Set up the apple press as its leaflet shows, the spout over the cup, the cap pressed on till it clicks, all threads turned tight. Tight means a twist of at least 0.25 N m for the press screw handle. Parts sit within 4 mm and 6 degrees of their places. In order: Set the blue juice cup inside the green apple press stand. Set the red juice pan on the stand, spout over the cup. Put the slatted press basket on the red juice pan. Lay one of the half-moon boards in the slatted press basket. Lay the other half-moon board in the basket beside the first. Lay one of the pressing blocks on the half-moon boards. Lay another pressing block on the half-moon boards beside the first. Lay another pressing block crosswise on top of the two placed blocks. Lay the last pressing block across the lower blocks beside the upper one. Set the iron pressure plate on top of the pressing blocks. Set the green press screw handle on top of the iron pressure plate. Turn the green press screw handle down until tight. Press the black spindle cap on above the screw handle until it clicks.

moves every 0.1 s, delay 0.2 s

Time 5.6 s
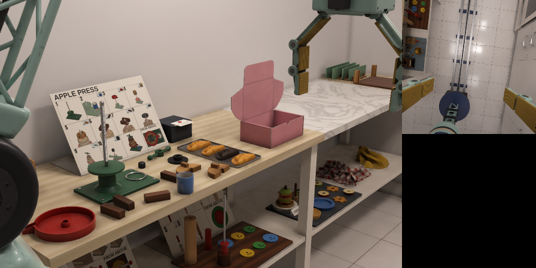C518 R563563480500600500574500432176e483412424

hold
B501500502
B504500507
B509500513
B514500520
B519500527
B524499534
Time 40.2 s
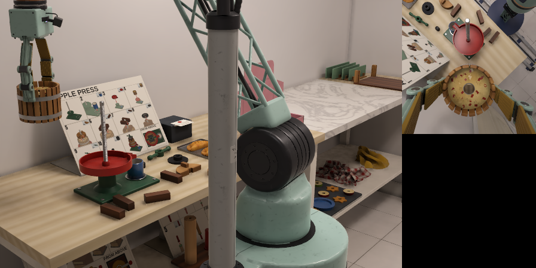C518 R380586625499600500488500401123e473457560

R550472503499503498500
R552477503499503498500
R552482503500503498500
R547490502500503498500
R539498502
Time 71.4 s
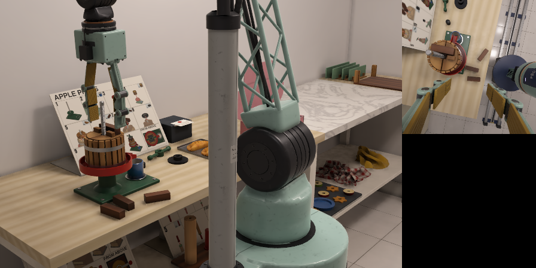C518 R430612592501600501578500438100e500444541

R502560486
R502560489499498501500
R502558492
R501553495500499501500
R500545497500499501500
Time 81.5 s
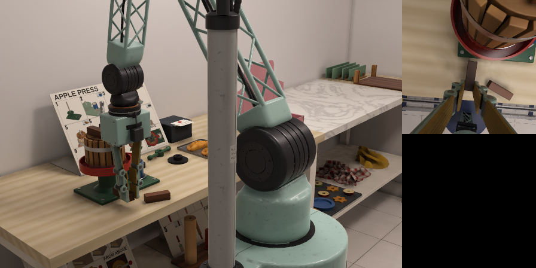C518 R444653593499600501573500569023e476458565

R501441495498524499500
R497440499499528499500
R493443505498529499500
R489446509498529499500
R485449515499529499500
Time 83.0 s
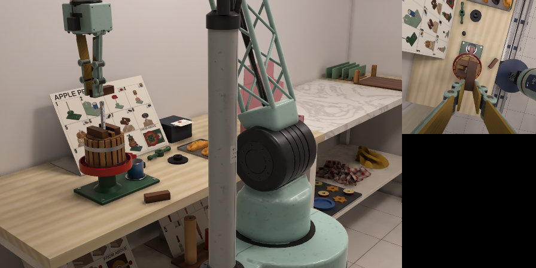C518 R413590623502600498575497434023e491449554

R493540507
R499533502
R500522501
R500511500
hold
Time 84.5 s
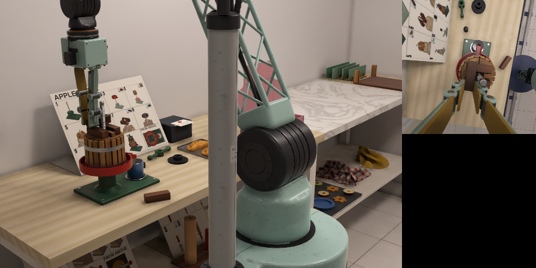C518 R412612625500600500574499433023e481455564

hold
hold
R500501500500500500511
hold
hold
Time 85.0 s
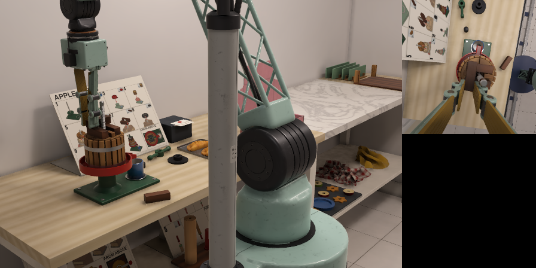C518 R412612625500600501574500433028e481455563

hold
R500498500
R500493500
R500484500
R500470500
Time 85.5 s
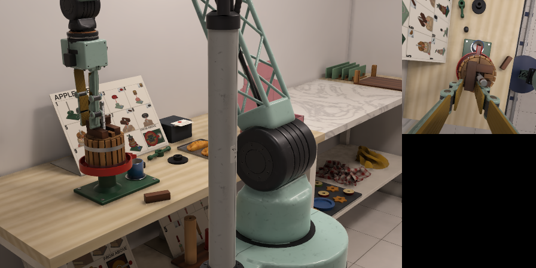C518 R412611625500600501574500433034e482455563

R501460500
R503458499499499500500
R507464498499498500500
R520471494499494499500
R536478488500489499540
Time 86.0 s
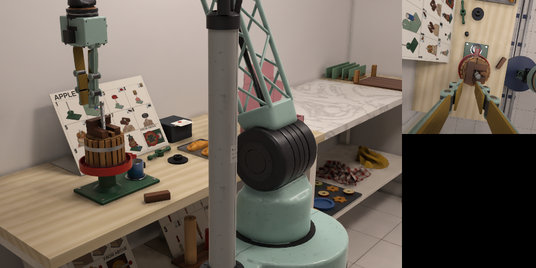C518 R413592625499600501575501434034e490449556

R548491484500484499540
R555505481499482499540
R554521483499480499540
R550531484499479499539
R543541486499478498500
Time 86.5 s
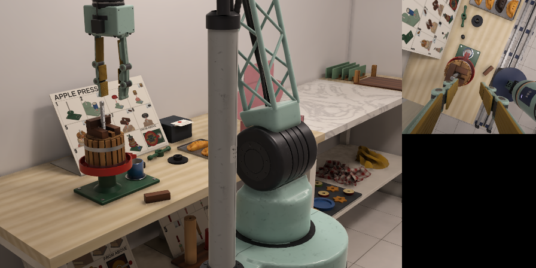C518 R438591616498600501591502459076e508443544

R537548488500478498500
R530554490500478498500
R525556491500478498500
R519558494501478498500
R515559495501479499500
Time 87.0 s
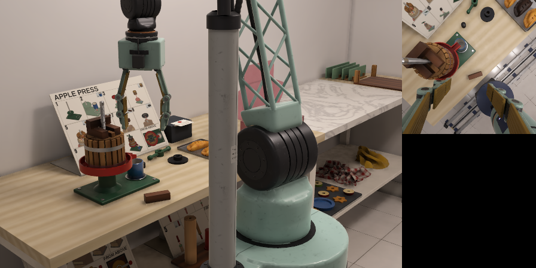C518 R458621610499600499600501504100e507444550

R510560496501481499500
R508558497501483499500
R505549498501487499500
R502540499501491500500
R501527499501495500500
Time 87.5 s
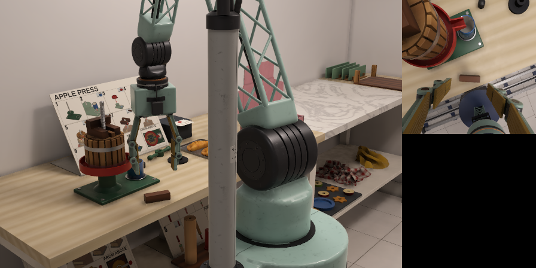C518 R462651608500600499594500535100e491455573

R500517500
R500507500
R500503500
hold
hold
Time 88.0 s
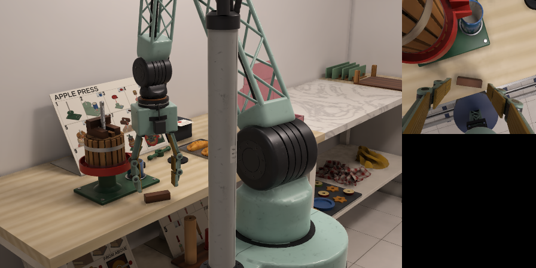C518 R462657608500600500593500537100e485460580

R500504500
R500509500
R500516501
R500519501
R500516500
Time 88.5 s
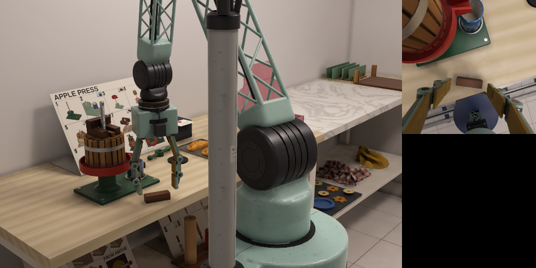C518 R462661608500600500593500537100e482463583

R500510500500500500460
R500504500500500501460
R500501500500500501460
hold
R500500500500500500460
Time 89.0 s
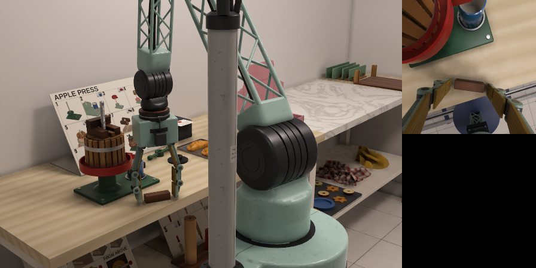C518 R463666608500600500593500537090e479466588

R500500501500500499460
R500499501500500500490
R499494500500500500490
R500486500500500500490
R498471500500498500500
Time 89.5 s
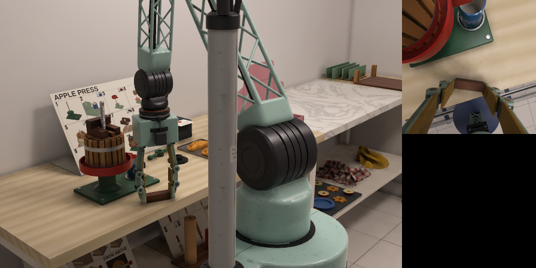C518 R462664608500600500593500537077e480466587

R496459501500495500500
R488449502500492500500
R481447505500490499500
R476446506499488499500
R472447507499487500500
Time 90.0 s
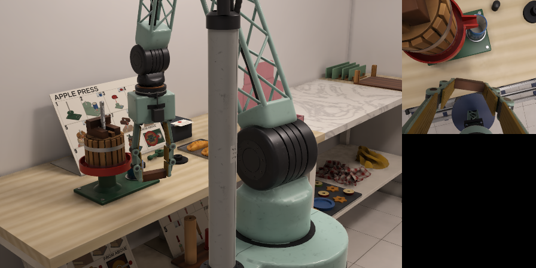C518 R456639610500600501587499549077e492453568

R469449508499487500500
R467451510499487500500
R465455512499487500500
R464458513499488501500
R466469514499491501500
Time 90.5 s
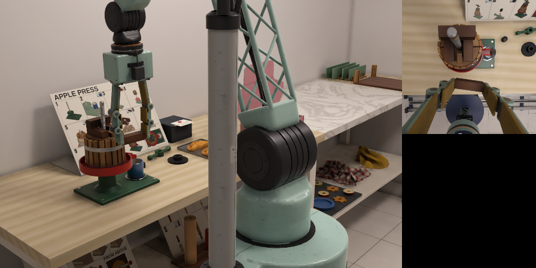C518 R441615614501600501574499567077e499447554

R470482514499495501500
R478494512500497501500
R487501509
R494503504
hold
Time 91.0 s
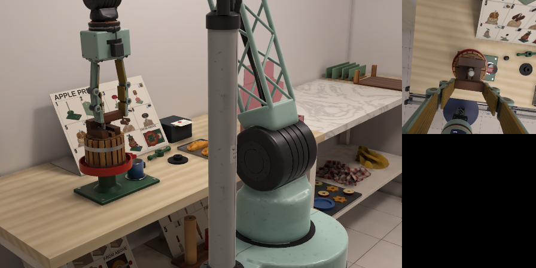C518 R428606621501600500567499574077e494448556

hold
hold
R498504502
R497508504
R497511504
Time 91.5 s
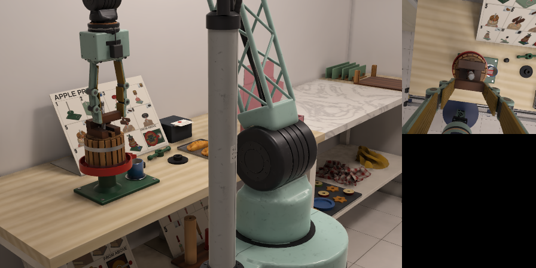C518 R427606621500600500567500574077e494449556

R498511502
R499510500
R500508500
hold
hold
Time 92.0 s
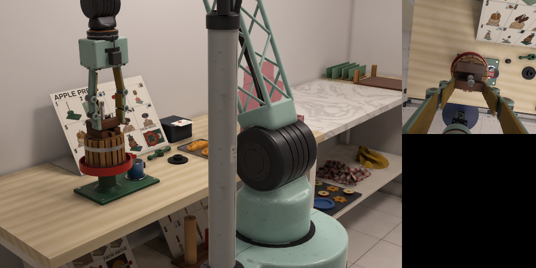C518 R427612622500600500567500574077e491451559

hold
R500501499500500500515
hold
hold
R500500500
R500498500
